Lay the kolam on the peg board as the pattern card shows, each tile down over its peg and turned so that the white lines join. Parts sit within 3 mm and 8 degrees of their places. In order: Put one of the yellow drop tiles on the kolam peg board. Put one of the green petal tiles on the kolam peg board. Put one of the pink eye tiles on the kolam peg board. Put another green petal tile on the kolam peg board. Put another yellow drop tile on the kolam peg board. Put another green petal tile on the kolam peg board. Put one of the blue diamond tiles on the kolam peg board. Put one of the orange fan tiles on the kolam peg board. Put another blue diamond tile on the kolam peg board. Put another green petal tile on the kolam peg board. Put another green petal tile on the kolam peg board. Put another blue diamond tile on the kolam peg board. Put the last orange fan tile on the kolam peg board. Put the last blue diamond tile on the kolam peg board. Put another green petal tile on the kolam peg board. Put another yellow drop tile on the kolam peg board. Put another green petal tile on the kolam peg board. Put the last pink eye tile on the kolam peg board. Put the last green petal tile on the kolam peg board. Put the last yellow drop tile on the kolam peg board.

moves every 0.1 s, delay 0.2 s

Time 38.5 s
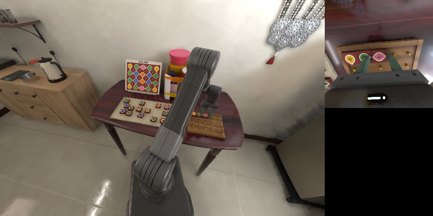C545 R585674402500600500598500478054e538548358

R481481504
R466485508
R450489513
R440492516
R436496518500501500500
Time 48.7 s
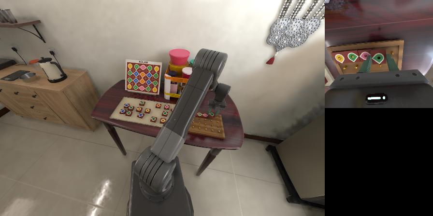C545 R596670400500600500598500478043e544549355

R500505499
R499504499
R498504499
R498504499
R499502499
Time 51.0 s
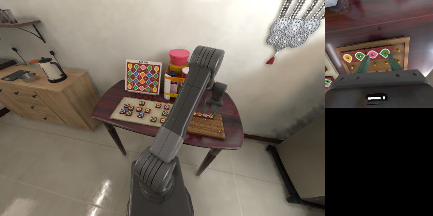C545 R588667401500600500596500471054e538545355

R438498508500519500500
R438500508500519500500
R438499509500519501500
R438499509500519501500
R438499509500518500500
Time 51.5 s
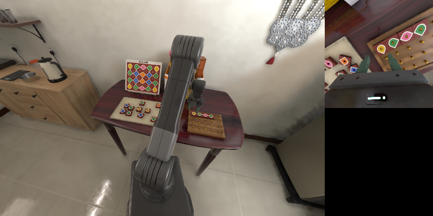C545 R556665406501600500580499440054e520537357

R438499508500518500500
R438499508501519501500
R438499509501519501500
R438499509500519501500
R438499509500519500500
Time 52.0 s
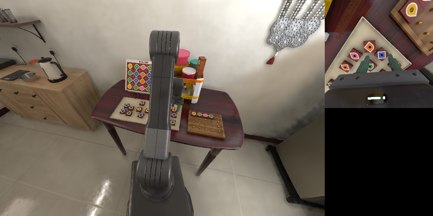C545 R522665411501600500554500416054e500534358

R439500508500519500500
R439502508500519501500
R439505509501519501500
R438510509501519501500
R439513509500519501500
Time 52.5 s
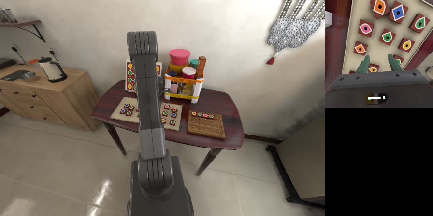C545 R489666416501600500520499402054e481535358

R443514508500518500500
R449513507500515500500
R463510505500511501500
R478507503501507501500
R491503501
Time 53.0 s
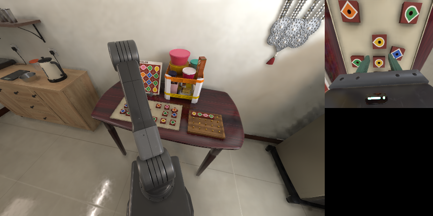C545 R457673421501600500487500401054e463544361

R498500500500501501500
hold
R501499499500500500500
hold
R501500499
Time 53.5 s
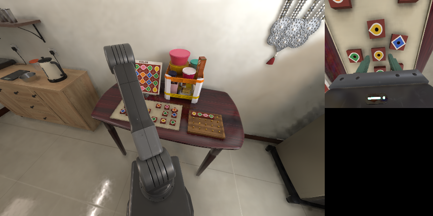C545 R451675422500600500480500402054e460546362

R501504500
R501507500
R501507499
R501506499
hold
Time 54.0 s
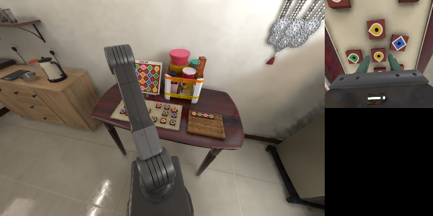C545 R451677422500600500480500402054e459547363

hold
R500499499500500500482
hold
hold
hold
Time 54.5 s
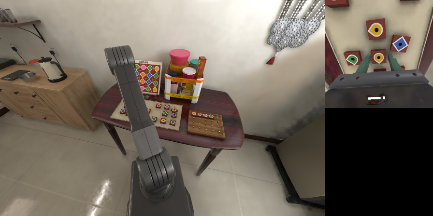C545 R451678422500600500480500402054e459548364

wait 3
R501499499500500500490
R502499499
hold
hold
R501500499
hold
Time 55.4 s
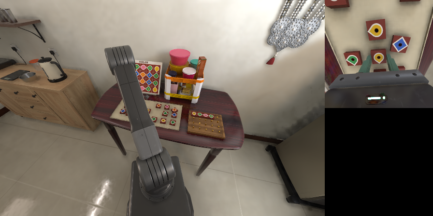C545 R451678422500600500480500402043e459548364

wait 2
R501485499
R502471499
R508468498501498500500
R517474496500495500500
R534481494500491500500
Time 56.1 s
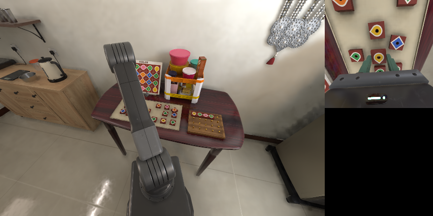C545 R452671422500600500481500402043e461544361

R549488492500487500500
R558494490500484500500
R562498490500482500500
R564499489500482500500
R564499489500482499500
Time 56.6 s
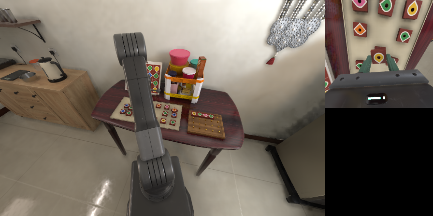C545 R475663418500600500504500400043e473536357

R563499489500482499500
R563500489500482499500
R563500489500482499500
R563499489500482500500
R563499489500482500500
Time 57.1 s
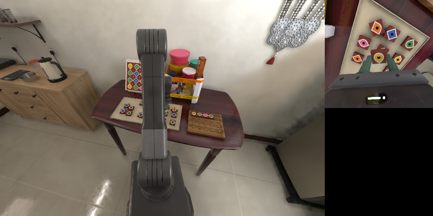C545 R510664413500600501537501407043e492533357

R563499489500482499500
R563500489500482499500
R563500489500482499500
R563499489499482499500
R563499490500482499500
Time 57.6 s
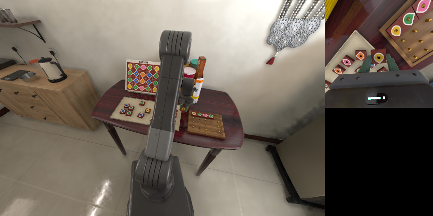C545 R545664407499600501566501425043e511534356

R562501489500482499500
R562503489500482499500
R562505489500482499500
R562507489500482500500
R559508490500483500500
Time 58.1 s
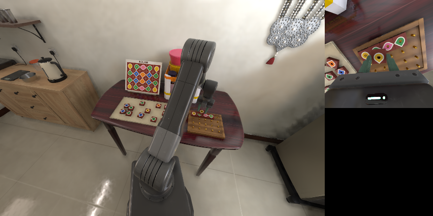C545 R579665402500600500588500452043e531540355

R552508491500485499500
R537506493500489499500
R522504495501493499500
R509501498
R502499499
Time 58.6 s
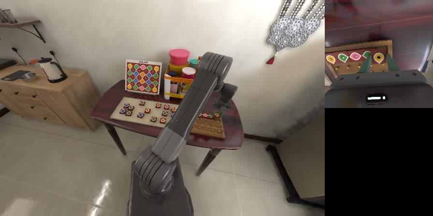C545 R606669397499600500597501477043e548551354

hold
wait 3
R498499499
hold
hold
hold
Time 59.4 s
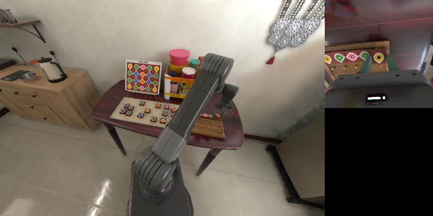C545 R607670397500600501598500478043e550552354

R499499500
R499501500500499500500
R499503499
R499504499
R499505499
R499505499
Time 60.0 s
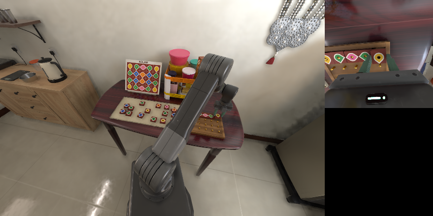C545 R607671397500600500598500479043e550553354

R499505499
R499505499
R499503499
hold
hold
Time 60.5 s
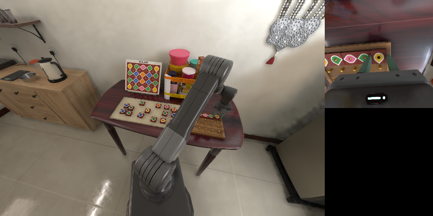C545 R607674397500600500598500479043e550554355

R499499499500500500514
R499499499500500500511
hold
hold
hold
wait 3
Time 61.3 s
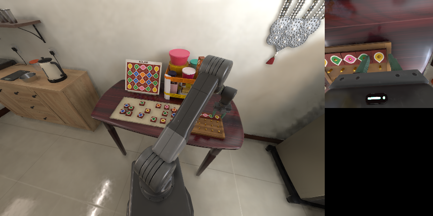C545 R607674397500600500598500479054e551555355

R498490499
R494482500
R482481501
R468485503500501500500
R455489505
R445492506500501500500
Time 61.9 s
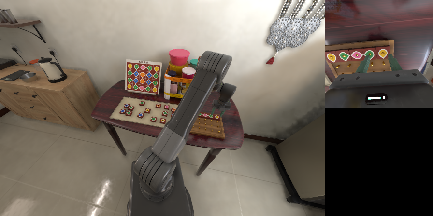C545 R602668398500600500598500479054e547550354

R441496507500501500500
R440498507500502500500
R440499507
R439499507500501501500
R440499507500501501500
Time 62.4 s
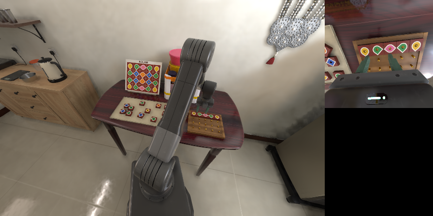C545 R572665402501600500597499476054e530540355

R440500506
R440502507500501500500
R440505507500502500500
R440509507
R440512506500501501500
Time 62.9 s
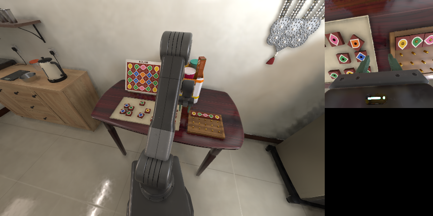C545 R539666406501600500597499474054e512535357

R444513506500501501500
R450513506
R464510504501501500500
R478507502
R490503500500500501500
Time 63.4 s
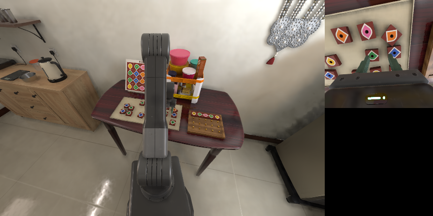C545 R509673410501600500596499472054e494537361

hold
hold
hold
hold
hold
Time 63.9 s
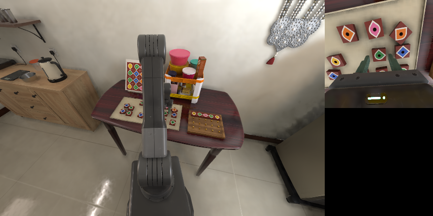C545 R505675410500600500596500472054e491538362

hold
R501500499
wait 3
R500504499
R500508499
R500508499
R500505499
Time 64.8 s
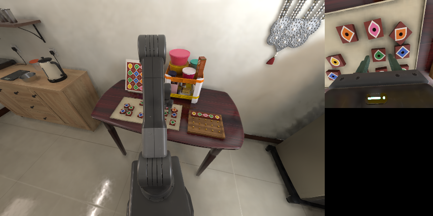C545 R506675410500600500596500472054e491539363

R500503499
hold
hold
R499499499500500500481
hold
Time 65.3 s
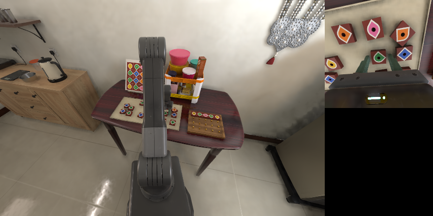C545 R506678410500600500596500472054e491540365

hold
hold
hold
hold
hold
R500499499500500500492
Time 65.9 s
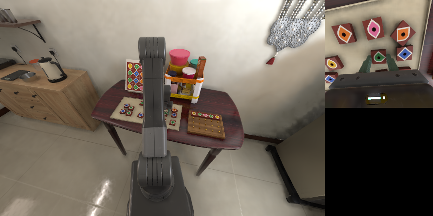C545 R506678410500600500596500472043e491540365

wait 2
R500485500
R501471499
R507468497
R516474495
R531482491500499500500
R545489488500498500500
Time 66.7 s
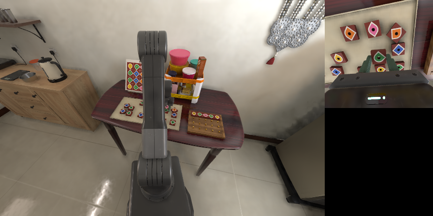C545 R508668410500600500596500472043e492534359

R554496485500498500500
R558502484500498499500
R559506484500498499500
R558508484500497499500
R555508484
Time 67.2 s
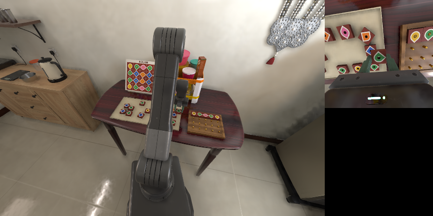C545 R535665403500600500597500475043e506531354

R550508486500498499500
R536507490
R521504494
R508501496
hold
